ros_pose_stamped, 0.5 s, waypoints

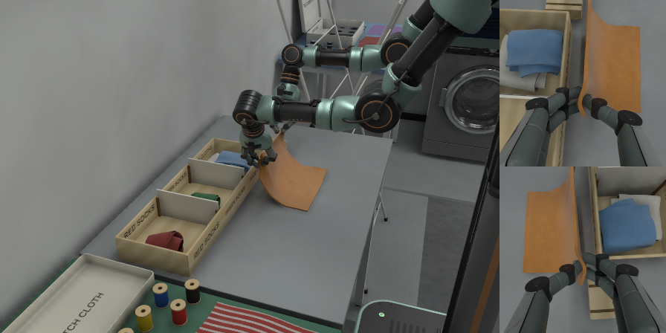R 547 -102 132, 4 45 -89, 100 -1 3, 0, tips 0 -7 145, 12 7 146, -12 6 146. L 542 103 122, 3 -45 -89, -100 -1 -3, 0, tips 0 7 143, 12 -7 145, -12 -7 145. Base. Camera 139 1247 800, 31 -81 -50, -94 -35 -1
right_pose: {position: {x: 0.5470, y: -0.1023, z: 0.1317}, orientation: {x: -0.689, y: -0.686, z: -0.177, w: 0.151}}
right_gripper: {position: 0.0000}
right_thumb: {thumb_x: 0.0000, thumb_y: -0.0069, thumb_z: 0.1446}
right_index: {index_x: 0.0115, index_y: 0.0075, index_z: 0.1464}
right_middle: {middle_x: -0.0115, middle_y: 0.0061, middle_z: 0.1459}
left_pose: {position: {x: 0.5419, y: 0.1032, z: 0.1219}, orientation: {x: 0.687, y: -0.688, z: 0.177, w: 0.153}}
left_gripper: {position: 0.0000}
left_thumb: {thumb_x: 0.0000, thumb_y: 0.0073, thumb_z: 0.1434}
left_index: {index_x: 0.0115, index_y: -0.0073, index_z: 0.1451}
left_middle: {middle_x: -0.0115, middle_y: -0.0074, middle_z: 0.1446}
base: {forward: 0.0000, left: 0.0000, turn_left: 0.000}

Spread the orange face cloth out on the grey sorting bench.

right_pose: {position: {x: 0.5418, y: -0.1009, z: 0.1254}, orientation: {x: -0.688, y: -0.686, z: -0.182, w: 0.149}}
right_thumb: {thumb_x: 0.0000, thumb_y: -0.0019, thumb_z: 0.1423}
right_index: {index_x: 0.0115, index_y: 0.0028, index_z: 0.1447}
right_middle: {middle_x: -0.0115, middle_y: 0.0026, middle_z: 0.1444}
left_pose: {position: {x: 0.5384, y: 0.1050, z: 0.1152}, orientation: {x: 0.686, y: -0.689, z: 0.181, w: 0.149}}
left_thumb: {thumb_x: 0.0000, thumb_y: -0.0020, thumb_z: 0.1385}
left_index: {index_x: 0.0115, index_y: 0.0013, index_z: 0.1413}
left_middle: {middle_x: -0.0115, middle_y: -0.0002, middle_z: 0.1416}
base: {forward: -0.0001, left: -0.0001, turn_left: 0.000}
